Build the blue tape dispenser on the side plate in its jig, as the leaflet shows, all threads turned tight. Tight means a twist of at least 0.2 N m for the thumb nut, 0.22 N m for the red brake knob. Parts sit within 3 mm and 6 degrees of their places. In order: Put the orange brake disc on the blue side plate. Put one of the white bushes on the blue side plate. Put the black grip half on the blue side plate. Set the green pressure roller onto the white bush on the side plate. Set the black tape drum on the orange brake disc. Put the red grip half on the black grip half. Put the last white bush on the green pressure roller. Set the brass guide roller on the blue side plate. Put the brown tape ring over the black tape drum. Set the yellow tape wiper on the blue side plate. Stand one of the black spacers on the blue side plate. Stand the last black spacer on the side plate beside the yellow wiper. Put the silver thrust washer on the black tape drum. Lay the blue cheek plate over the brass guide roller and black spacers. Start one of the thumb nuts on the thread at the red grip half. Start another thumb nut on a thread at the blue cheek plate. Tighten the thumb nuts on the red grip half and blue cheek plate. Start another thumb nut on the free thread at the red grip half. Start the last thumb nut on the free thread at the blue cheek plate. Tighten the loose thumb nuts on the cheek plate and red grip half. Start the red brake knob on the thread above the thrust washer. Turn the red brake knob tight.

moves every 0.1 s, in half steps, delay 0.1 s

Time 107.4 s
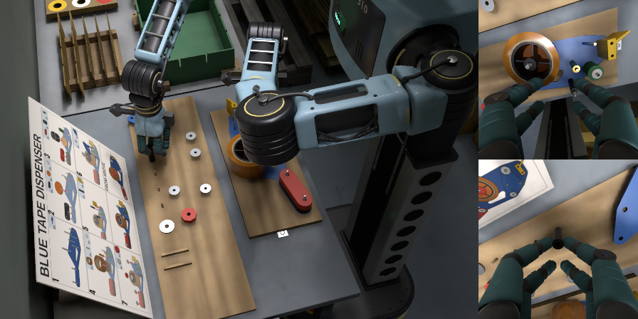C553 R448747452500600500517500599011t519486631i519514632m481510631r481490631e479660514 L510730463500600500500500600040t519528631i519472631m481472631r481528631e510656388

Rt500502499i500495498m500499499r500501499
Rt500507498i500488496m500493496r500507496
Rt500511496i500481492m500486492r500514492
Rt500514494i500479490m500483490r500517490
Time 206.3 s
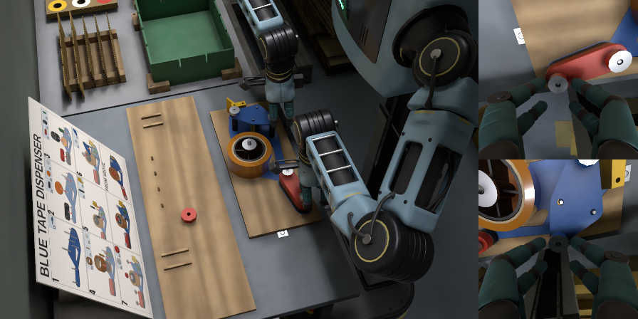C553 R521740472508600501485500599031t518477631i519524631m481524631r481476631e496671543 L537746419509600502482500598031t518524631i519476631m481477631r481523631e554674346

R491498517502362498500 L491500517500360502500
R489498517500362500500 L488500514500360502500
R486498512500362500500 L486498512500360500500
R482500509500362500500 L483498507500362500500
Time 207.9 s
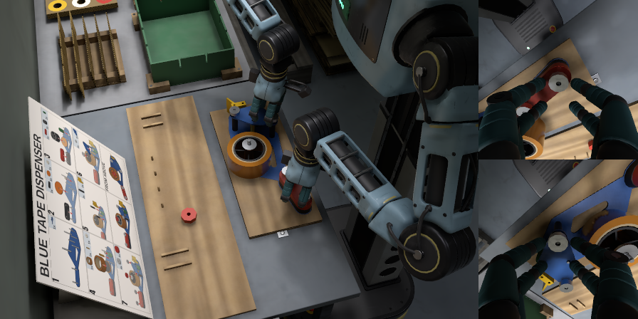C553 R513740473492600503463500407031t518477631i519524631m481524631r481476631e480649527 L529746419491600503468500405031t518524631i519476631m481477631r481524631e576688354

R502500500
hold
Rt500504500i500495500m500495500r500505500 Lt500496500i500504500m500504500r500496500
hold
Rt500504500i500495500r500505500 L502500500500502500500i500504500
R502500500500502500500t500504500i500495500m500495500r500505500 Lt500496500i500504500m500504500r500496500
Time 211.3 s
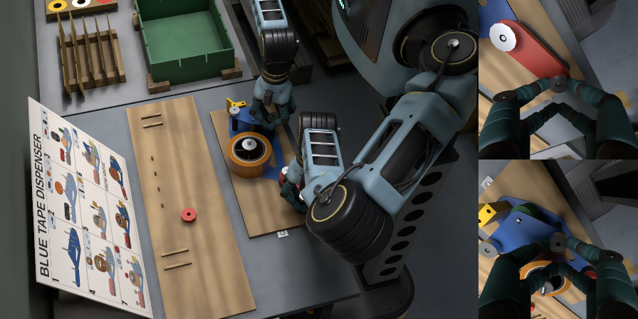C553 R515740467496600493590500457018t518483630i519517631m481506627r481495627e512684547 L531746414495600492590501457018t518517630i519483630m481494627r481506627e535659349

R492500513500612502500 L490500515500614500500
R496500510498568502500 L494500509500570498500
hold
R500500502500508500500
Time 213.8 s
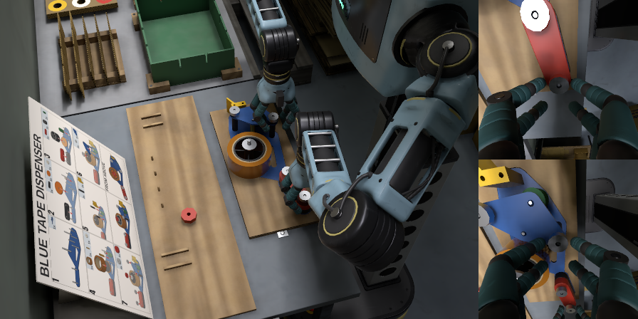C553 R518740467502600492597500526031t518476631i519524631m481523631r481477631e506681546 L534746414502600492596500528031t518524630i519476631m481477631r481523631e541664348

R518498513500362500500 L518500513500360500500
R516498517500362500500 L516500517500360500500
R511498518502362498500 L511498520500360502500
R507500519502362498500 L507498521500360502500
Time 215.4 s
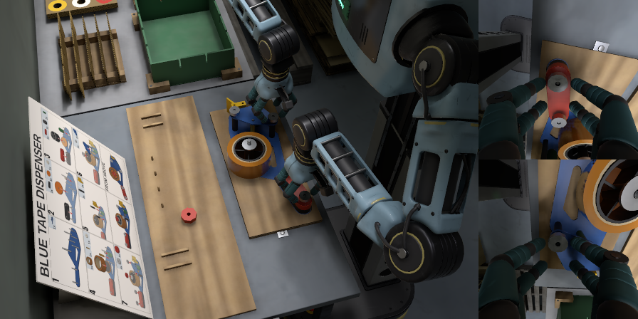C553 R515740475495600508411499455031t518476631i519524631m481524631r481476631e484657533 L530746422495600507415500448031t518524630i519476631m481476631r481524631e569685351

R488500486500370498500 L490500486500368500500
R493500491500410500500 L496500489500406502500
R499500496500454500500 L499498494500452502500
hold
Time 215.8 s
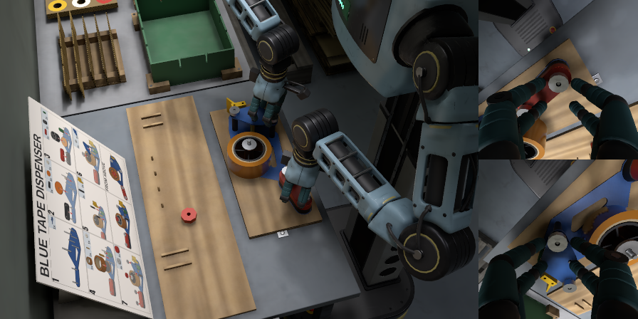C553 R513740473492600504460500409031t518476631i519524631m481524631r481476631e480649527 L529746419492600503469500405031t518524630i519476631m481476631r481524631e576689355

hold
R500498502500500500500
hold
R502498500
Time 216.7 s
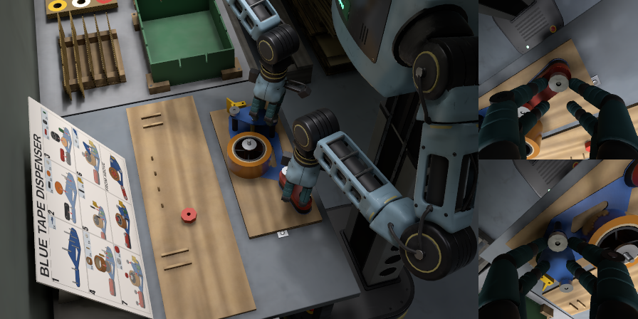C553 R513740472492600503462500407023t518480631i519519631m481519631r481481631e480649526 L529746419491600502471500404024t518520631i519479631m481481631r481519631e577689355

R504500503500508500500t500503499i500494498m500494498r500505498 L504500503500508500500t501500500i500504500
R504500503500520500500t500508497i500485494m500486494r500512495 L503500505500520500500t500494498i500508497m500508497r500492497
R507500507500558500500t500514494i500477489m500479490r500520491 L507500509500558500500t500487495i500516493m500516493r500484493
R510500512500596502500t501514494i500476489m500482491r500518492 L510500514500598500500t500483492i500522489m500521489r500479489
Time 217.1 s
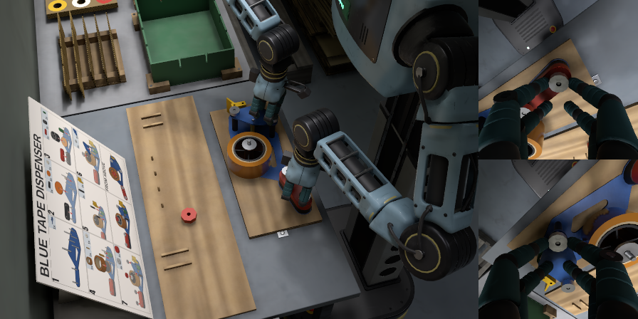C553 R513740473492600504458500409020t518482631i519518631m481512629r481487629e480649527 L529746419492600503467500406021t519519631i519482631m481485631r481515631e576689355

R516500515500624502500t501516494i500475489m500487494r500513494 L514500514500628500500t500484493m500516492r500484492
R518500513500634502500i500476489 L518500513500638500500t500483494i500523490
R521500507498638500500 L521500509500640500500t500484494m500512494e455472479
R524500504498638500500 L521500505500640500500e455472481
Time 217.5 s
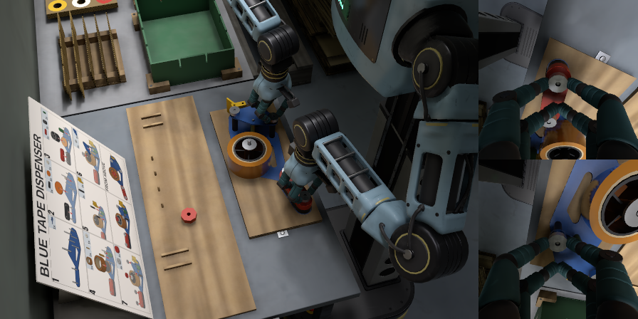C553 R515740475496600508411500454018t519482630i519517631m481505627r481494627e483656532 L531746422495600507415500447018t519517630i519483630m481494627r481506627e571685351

R522500500500638502500 L522500502500640500500e456472483
R521500495500638502500 L521500497500640500500
R520502491500638502500 L520500491500640500500
R518502489498638500500 L518500489500640500500
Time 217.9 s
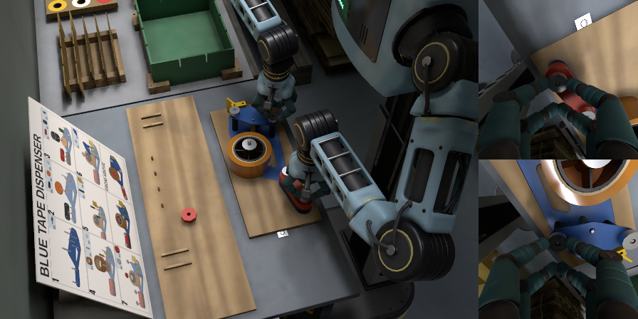C553 R519740475503600509406499535018t519483630i519517631m481505627r481494627e488663537 L534746422502600508404500528018t519516630i519482631m481495627r481506627e563681348

R515502484498638500500 L515500484500640500500
R511502482500638500500 L511502482500640500500
R507502481500636502500 L507502481500640500500
R503502480500636502500e528528515 L503502480500640500500t500486495i501523490m500511495r500489495
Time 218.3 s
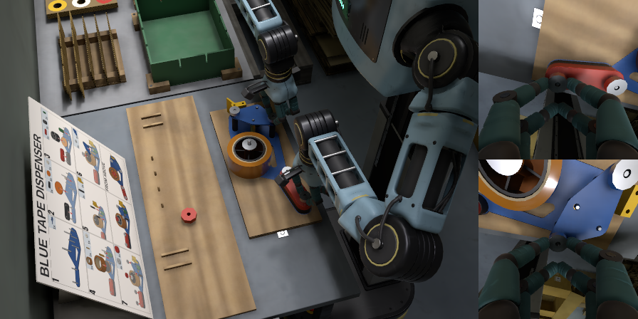C553 R521740473508600503463500593018t519483630i519517631m481505627r481494627e494670542 L537747420507600504458500591018t519516630i519482631m481495627r481506627e557676347

R499502480500638502500 L497500479500640500500
R495502481498638500500 L493500481500640500500e453466501
R490502484498638500500 L488502484500640502500
R486502486498638500500 L484502485500640502500t500487495i501521491m500509495r500490495
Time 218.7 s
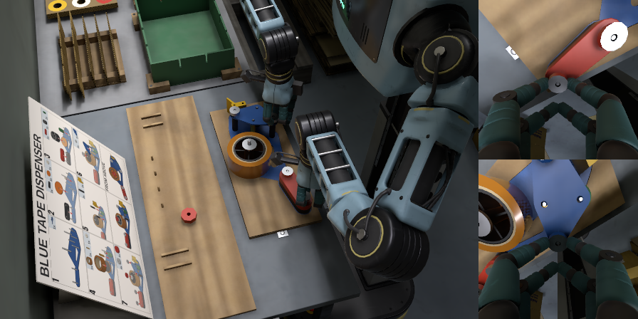C553 R521740469507600497544500590018t519483630i519517631m481505627r481494627e499675544 L538747416508600497540500592018t519516630i519482631m481495627r481506627e550671346

R483502489500638502500 L482500489498640500500i501520492m500509496r500491496
R483502493500638502500 L481500493498640500500t500487496i501520492m500508496r500492496
R482502497500636502500 L478500498498640500500i501520492
R482502501498636502500e536524506 L477500502500640500500t500488496i501519492
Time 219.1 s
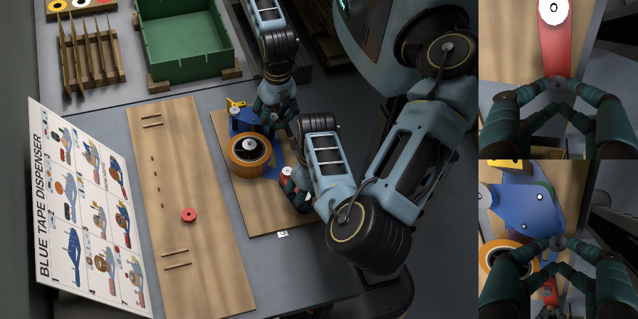C553 R518740466502600493596500528018t519483630i519517631m481505627r481494627e506680546 L535747413502600492595500531018t519517631i519482631m481494627r481506627e543665347

R481500505498638502500i501475489 L479500507500642500500i501518493m500507497r500493497
R482500509498638502500i501476489 L480500511500642502500t500489496i501516493m500505497r500495497
R486502514500638502500i501475489 L483500516498640502500t500490496i501515494m500504498r500496498
R487502516500630502500i501475489 L487500518498632502500t500490497i501514495
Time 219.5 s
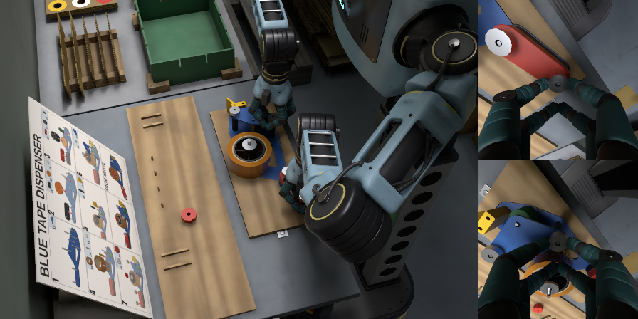C553 R515740467495600493585500448018t519483630i519517631m481505627r481494627e512685547 L531747414495600493586500449018t519517631i519482631m481494627r481506627e535658349

R494502513500592502500i502475489 L492500515498592500500i501515494
Ri502475489 L496500510500548500500t500488496i501518493m500507497r500493497
Ri502475489 Li501518493
R502500500500502500500i502475489 Li501517493
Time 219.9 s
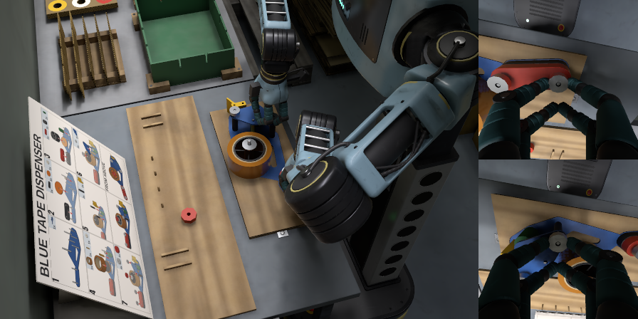C553 R513740469492600497540500409018t519483630i519517631m481505627r481494627e519688547 L529747416492600496541500409019t519517631i519483630m481494627r481506627e528652353

Ri502475489 L502502502500500500500i501516494m500506497r500494497
Ri502475489 Lt500489496i501516494
Rt500511496i502481492m500491495r500509495 Lt500491497i501512496m500504498r500496498
Rt500504499i501493498m500497499r500503499 L502500502t500497499i500504498m500501499r500499499
Rt500499500i500501500m500501500r500499500 L502500502500498500500t500501500i500499500m500499500r500501500
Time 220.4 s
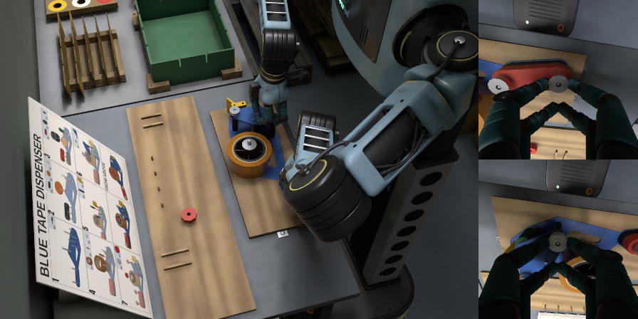C553 R513740469492600497539500408018t519482630i519517631m481505627r481493627e519689547 L529747416492600497539500408019t519518631i519483630m481494627r481506627e528652353

R502500500500494500500t500497500i500503500m500503500r500497500 L502500500500494500500t500503500i500497500m500497500r500503500
R502500498500482500500t500495500i500505500m500505500r500495500 L504500499500482500500t500505500i500495500m500495500r500505500
R505500495500444500500t500494500i500506500m500513502r500489502 L507500495500444500500t500506500i500493500m500488502r500512502
R512500490500404500500t500496501i500504500m500514503r500488503e462476500 L512500490500402500500t500504500i500496500m500487503r500512503
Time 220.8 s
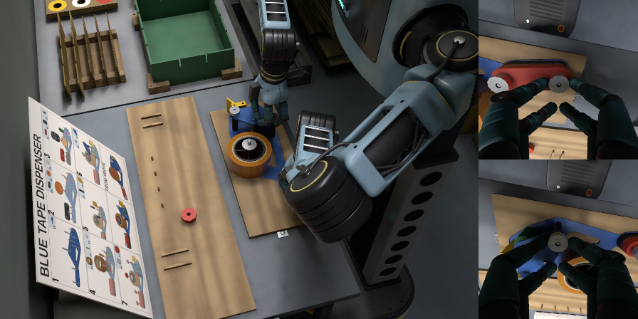C553 R513740469492600496546500411027t519478630i519521631m481509627r481489628e518688547 L529747416492600496545500411027t519522631i519479631m481490628r481510628e529652353

R516500488500376500500t500499501m500512503r500490503e452470498 L516500488500374502500t500501500m500489503r500510503
R518498489500366500500r500493502 L518500489500364502500r500507502
R519498493500364500500m500504501 L519498493500362502500m500496501
R521498497500364500500 L521498495502360500500
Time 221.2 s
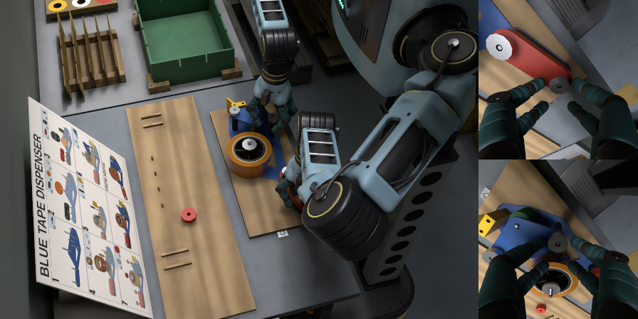C553 R515740467496600492593501464032t519476631i519524631m481522631r481478631e511684547 L531747414497600492594500465032t519524631i519476631m481478631r481522631e535659350

R522500502500362500500 L522500502502360500500
R521500505500362500500 L523500506500360500500
R519500509500362498500m500501500 L521500509500360500500
R516498513502364498500e461468488 L518500513500360500500
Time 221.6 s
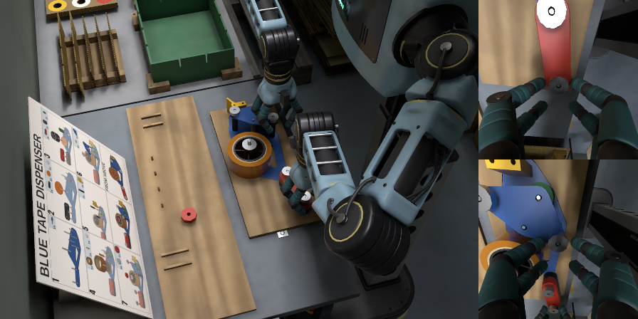C553 R519740467503600492590501544032t519476631i519524631m481523631r481477631e505680546 L535747414504600493588500547032t519524631i519476631m481477631r481523631e543666347

R514498516502364500500e461468488 L514500516500360500500
R511498518500364500500e462466484 L511500518500362500500
R507500519500362498500 L507500519500362500500
R503498521500362498500 L503498521500362502500
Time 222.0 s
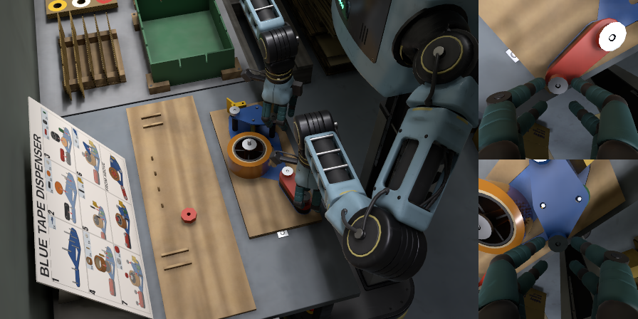C553 R521740470507600498528500596032t519476631i519524631m481524631r481477631e499674544 L537747417508600498523500597032t519524631i519476631m481477631r481523631e551672347

R499500520502362498500 L498500522500360502500
R497498520502364500500 L495500519500360500500
R491500517500364500500 L491500517500360500500
R487498516500364500500 L488500514500360500500e533522507
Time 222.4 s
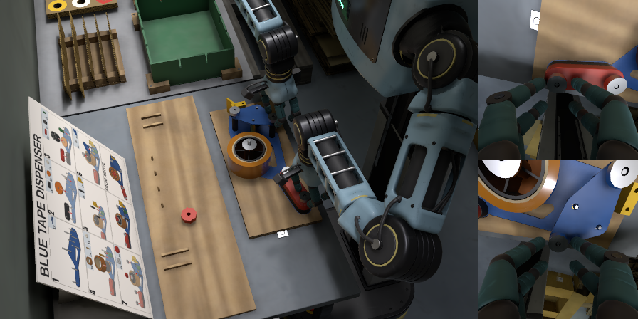C553 R521740473506600505448499585032t519476631i519524631m481524631r481477631e493669541 L537747421507600505443500582032t519524631i519476631m481477631r481523631e558677347

R484498512500362498500 L484498512500360500500e533520507
R484498510502362498500 L483498507500360500500e533522509
R483500505502362500500 L481500503500360502500
R482500501502364500500 L482500499500362502500
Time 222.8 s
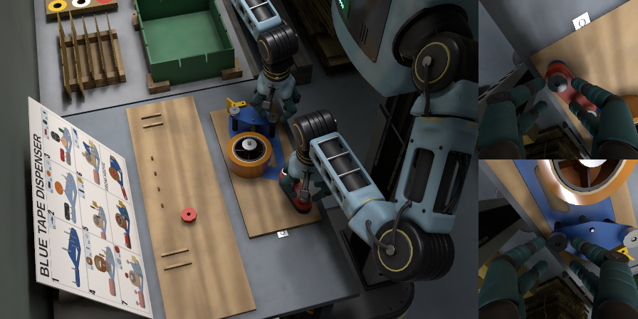C553 R518740475501600509402500519032t519476631i519524631m481524631r481477631e488662537 L533746422501600509401500511032t519524631i519476631m481477631r481523631e564681349

R483500495500364500500 L483500495500362502500
R483498491500364500500 L485500492500360500500
R486498488500362500500e476452460 L488500488500360500500
R488498488502370500500e478452458 L490500486502368500500
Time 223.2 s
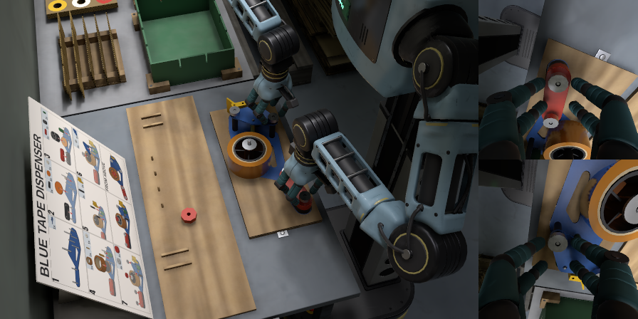C553 R514740474494600506420499440032t519476631i519524631m481524631r481477631e483656532 L530746421494600506426500433032t519524631i519476631m481477631r481523631e571686352

R493500491502408498500e485464469 L494500489500408502500
L499500494500452502500
hold
R502500502500498500500
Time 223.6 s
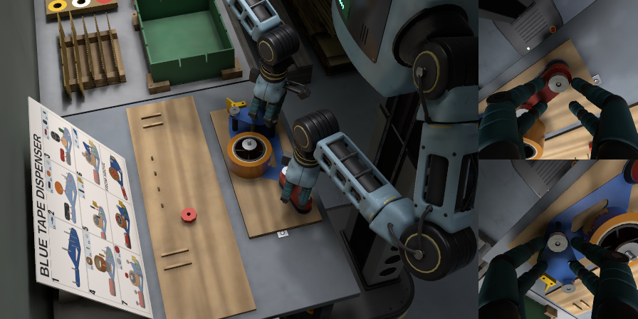C553 R513740473492600504459500409032t519476631i519524631m481524631r481477631e480649527 L529747419491600503468500405032t519524631i519476631m481477631r481523631e576689355

hold
hold
R502498500t500506500i500495500m500495500r500505500 Lt500495500i500504500m500505500r500495500
hold
R502498500500502500500t500506500i500495500r500505500 L502498500500502500500t500495500m500505500r500495500
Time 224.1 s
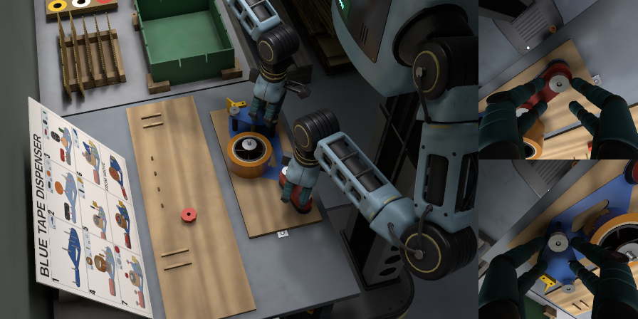C553 R513740473492600504460500409030t519477631i519523631m481523631r481477631e480649527 L529747419491600503469500405031t519523631i519476631m481477631r481523631e576689355

R502500500500504500500t500504500i500495500m500496500r500504500 L502498500500504500500t500495500i500504501m500505500r500496500
R502500502500508500500t500504499i500495499m500496499r500505499 L502500502500508500500t500500499i500504501m500503500r500497500
R504500503500520502500t500510496i500486495m500487495r500513495 L503500505500520500500t500501500i500504500
R507500507500558502500t500516493i500478490m500480491r500520490 L507500509500560500500t500495498i500505498m500506498r500494498
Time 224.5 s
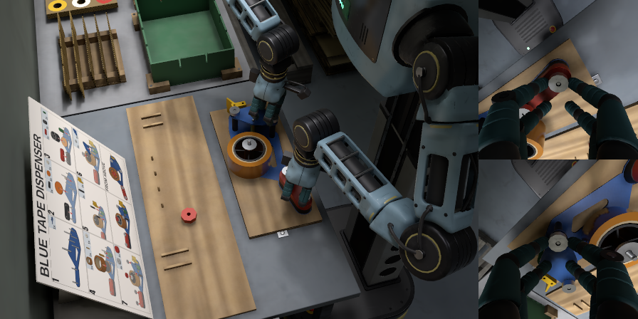C553 R513740473492600504458500409021t519481632i519519631m481518631r481483631e480649527 L529746419491600503466500406022t519519631i519481631m481483631r481517631e576688355

R510500512500598500500t500516492i500477489m500481491r500519490 L510500512500602500500t500487496i500513494m500514494r500486494
R514500512498626500500t500517493i500476489m500487494r500513494 L514500512500630500500t500482493i500521490m500522489r500478489
R518500511498636502500 L518500513500640500500i500522490m500518491r500482491e453472476
R521500507500638502500 L521500509500644500500t500484494i500523490
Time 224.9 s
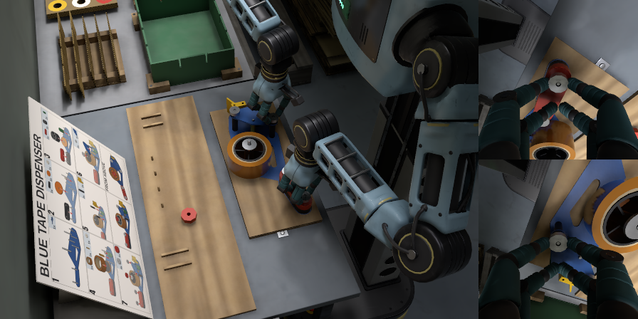C553 R514740475495600507420500440018t519483630i519517631m481506626r481495626e483654531 L530747421494600507425500434019t519517630i519482630m481494627r481506627e572686352

R522500503500638500500 L524500504498646500500m500512494r500488494
R522500500500640500500 L522500500500646500500
R521502495500640502500 L521500495500644500500
R520502491500640502500 L520500491500644500500
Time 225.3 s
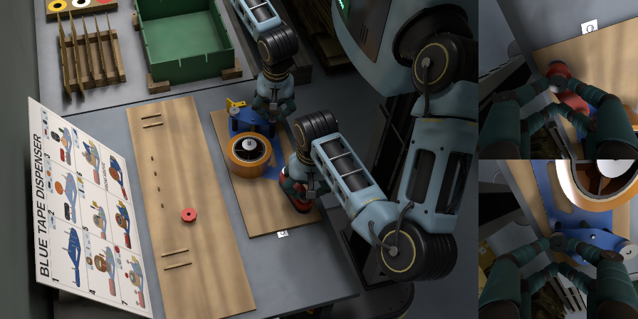C553 R518740475502600509402500519018t519483630i519518631m481506627r481495627e487662537 L534747422501600508401500515018t519517630i519482631m481494627r481506627e564681349

R518502489500638502500 L518500487500644500500
R515502484498638500500 L513500484500644500500
R511500483498638500500e529528521 L509500481500644500500
R507500481498638500500 L505500479500646500500
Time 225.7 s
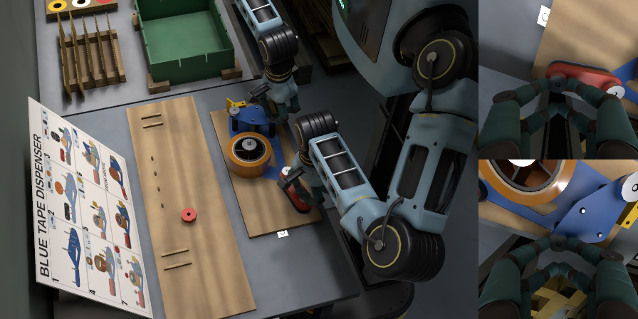C553 R521741473507600505449499586018t519483630i519518631m481506627r481495627e493669541 L537747420507600505448500585018t519517630i519482631m481494627r481506627e558677347

R503500482500632502500 L501500480500638500500e456468497
R500500488500592500500 L498500486500596500500
R501500494500548500500 L499500494500550500500
hold
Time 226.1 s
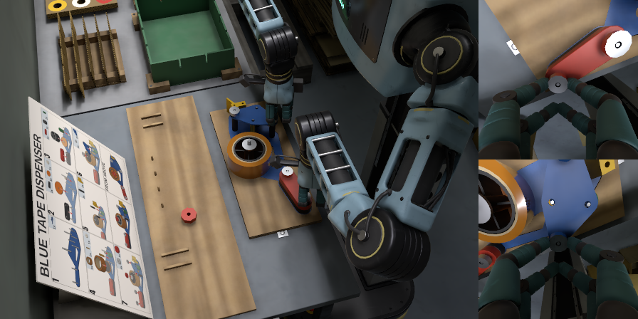C553 R521741470508600499522500598018t519483630i519518631m481506627r481495627e498673543 L538747417508600498525500597018t519517630i519482631m481494627r481506627e551672346

L500500500
hold
Rt500520492i500470485m500484491r500516491 Lt500481491i500529485m500517490r500483490
R502500500500504500500t500531483i500457470m500470478r500529477 L500500500500502502500t500470483i500542470m500531476r500469476
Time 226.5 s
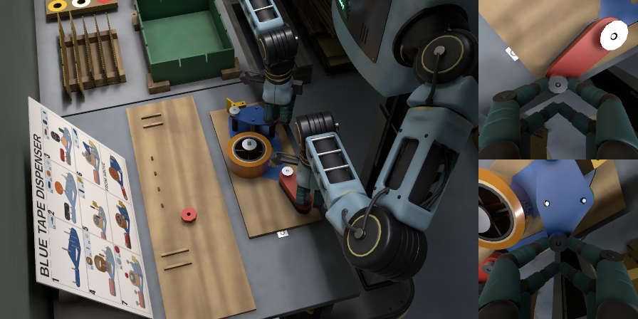C553 R521741469508600498529500596018t519483630i519518631m481506627r481495627e498674544 L538747416508600498532500595018t519517630i519482631m481495627r481506627e551671346

R502502500500514500500t500536476i500451458m500464467r500535467 L498500500500512502500t500465477i500548460m500536467r500464467
R499502496500548500500t500536476r500535467 L497500495500548500500t500465477i500548459m500536466r500464466
R495502491500584502500m500464467 L493500491500584500500m500536466r500464466
R492502489500612502500i500451457r500535467 L490502488498610500500
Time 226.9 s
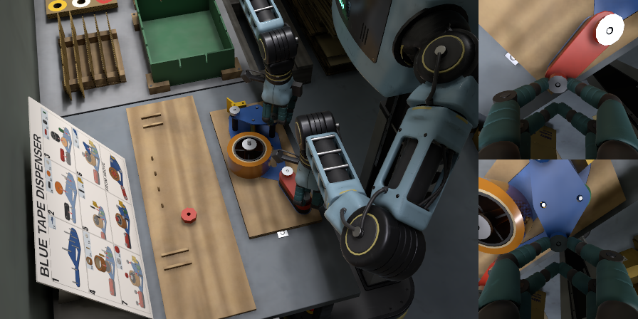C553 R521741469508600497543499590017t519484630i519517630m481505626r481496626e499674544 L537747416507600496546500589017t519516630i519483630m481496626r481505626e550671346

R490502488498622502500 L486502488498620500500
R487502492498624500500 L483502491500624500500
R485502494498616500500 L483502493500618500500
R490502496500582500500e518514503 L488502496500584500500
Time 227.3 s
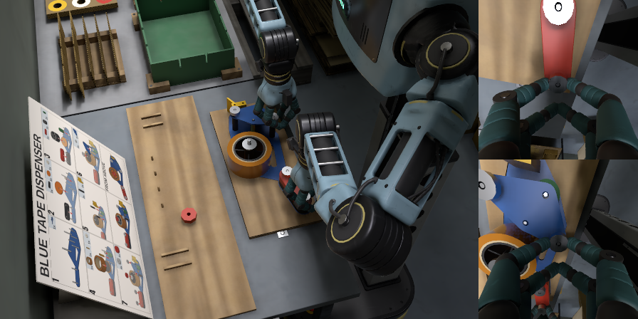C553 R519741467503600493592500539017t519484630i519517630m481505626r481496626e504679546 L535747414503600492593500537017t519516630i519483630m481496626r481505626e544666347

R496502497500544502500
hold
hold
hold
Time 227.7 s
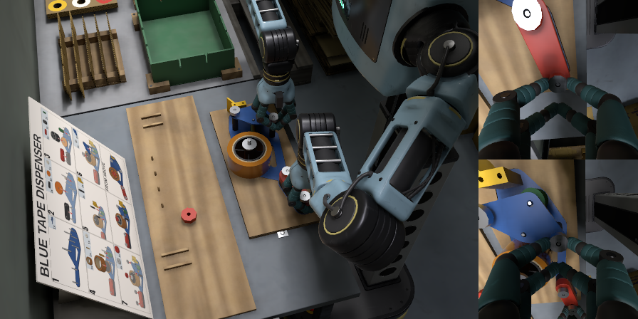C553 R518741466501600492599500513017t519484630i519517630m481505626r481496626e507681546 L534747413500600492599501510017t520516630i519483630m481496626r481505626e541664347

R496502499498538500500 L493502503500538500500
R490502500498578500500 L489502502500574500500
R488502502498608502500 L485502506500600500500
R487502506500616502500 L485502508498608500500
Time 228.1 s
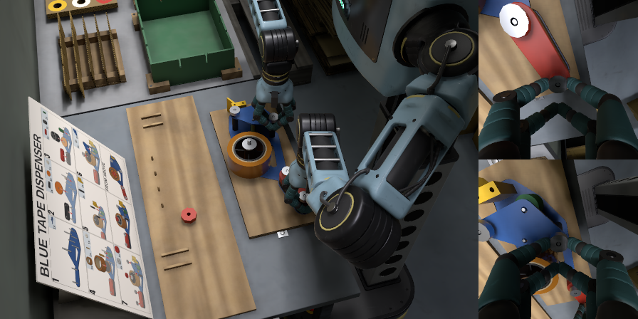C553 R516741466499600492599500486017t519484630i519517630m481505626r481496626e508682547 L532747413498600492599501485017t520516630i519483630m481496626r481505626e539662348

R487502508500618502500 L486502510498610500500
R489502508500614502500 L488502510500604500500
R493502507498582502500e522516500 L492502509500574500500
L497502508500540500500
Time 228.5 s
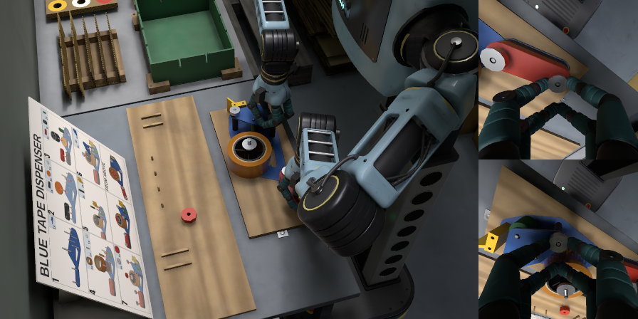C553 R514741468494600495569501427017t518484630i519517630m481505626r481496626e515686547 L530747414493600494572501430017t521516630i519483630m481496626r481505626e533657350

hold
Lt497465478i501548458
Li501548458
Rt501529485i499458471m500471477r500529477 Lt498472485i501541472m500530476r500470476
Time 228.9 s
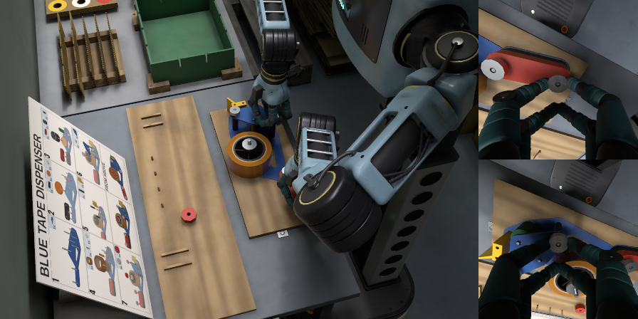C553 R514741468493600495561500420017t517484630i519517630m481505626r481496626e516687547 L529747415493600495565501424017t520516630i519483630m481496626r481505626e532655351

Rt501510496i500483493m500489494r500511494 L502502502t500490496i501516494m500511494r500489494
Rt500499500i500501500m500501500r500499500 Lt501501500i500499500m500499500r500501500
Rt500497500i500503500m500503500r500497500 Lt500503500i500497500m500497500r500503500
Rt500496500i500505500m500504500r500496500 Lt500504500i500495500m500496500r500504500
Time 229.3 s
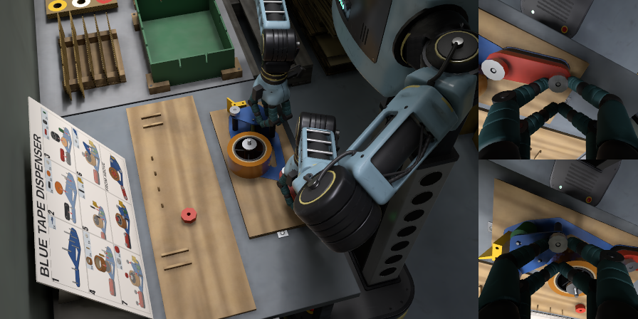C553 R514741468493600495560500420021t517482630i519519631m481507627r481494627e516687547 L529747415493600495564501423020t521518630i519482630m481494627r481507627e532655351

R502500500500502500500t501494500i500506500m500511502r500488502 Lt499506500i500493500m500489502r500511502
Rt501493500m500512503r500487503 Lt499506501i500492501m500487503r500513503
Rt502493501i500501500m500511503r500488503 L504500503t498502501i500492501m500488503r500512503
Rt501498500m500508502r500492502 Li500492502m500492502r500508502
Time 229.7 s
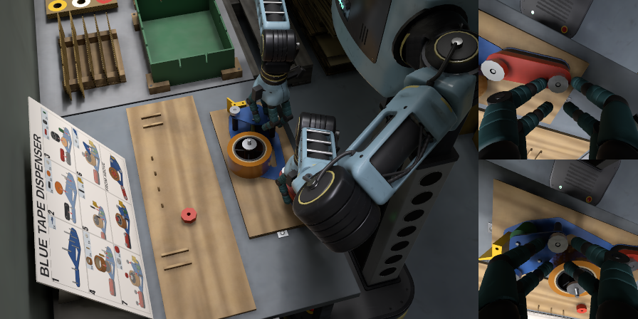C553 R514741468493600495559500419034t518475630i519525631m481517629r481483629e516687547 L529747415493600495564501423031t520525630i519477630m481483629r481517629e532655351

Rt501502501r500495502
R500496500m500503501r500497501 L502498502m500497501r500503501
R502476500 L502478500
R500456502 L498458500498494500500
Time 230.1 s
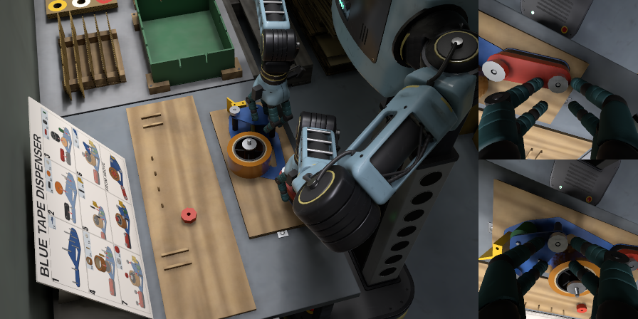C553 R513741468493600495559500419032t519475631i519524631m481523631r481477631e516687547 L530747415493600495564501423035t519524631i519472631m481477631r481523631e532655351

R488452512500496500500 L482458499500466500500i500503500
R474460526502494498500 L462472498500432500500i500505500
R455472541503492496500 L438490496500408500500
R443480552505492497500 L420502495500398500500
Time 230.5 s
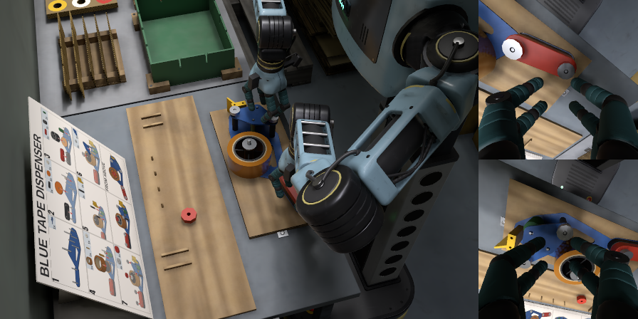C553 R511733471494600495561500421032t519476631i519524631m481523631r481477631e514685549 L525741415495600493581500441034t519524631i519474632m481477631r481523631e532653350

R436486559505492497500 L408510493500396500500
R434490560505492497500 L404514493500398500500
R433492562503492496500 L402516492500398502500
R436494561503492496500 L400518492500398502500
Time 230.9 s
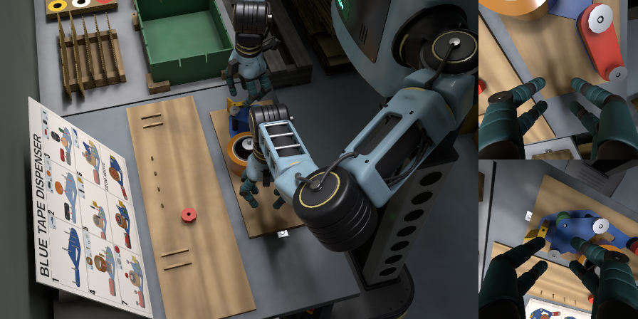C553 R499731481496600497565500424032t519476631i519524631m481523631r481477631e512676557 L509742413501600491600499500032t519524631i519476632m481477631r481523631e532656352

R438494557502492498500 L400520492502398502500
R443496554502494498500 L400520490502400502500
R452496545504494499500 L402522490499400504500
R460496536502494498500 L409522489499402504500
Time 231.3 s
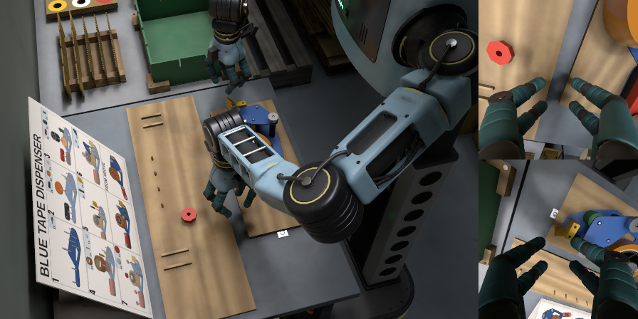C553 R488730491498600498568500427032t519476631i519524631m481523631r481477631e513667564 L491746412506600493582499558032t519524631i519476632m481477631r481523631e529661357

R469498529502494498500 L416518491499408504500
R476498522502496498500 L429516491500414502500
R488498514 L444512493500420502500
R495498505502498500500 L460510496500430502500
